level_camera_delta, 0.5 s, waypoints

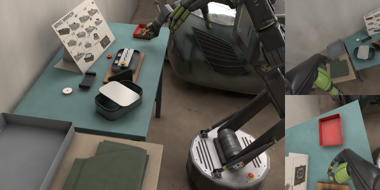R 1 891 1667, -86 45 -23, 25 78 58, 10, tips 15 30 124, 15 65 125, 7 44 66, -10 42 58, -22 41 53. L 154 437 873, 0 100 0, 100 0 9, 96, tips 15 12 123, 21 -106 124, 4 -106 125, -13 -107 122, -28 -104 102. Base. Camera 1791, 1 63 77, 100 -1 0

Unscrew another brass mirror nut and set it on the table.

R492507503541490489490t500505499i501493498m500500499r500501499l500500500 L500500500500500500500 B500500500
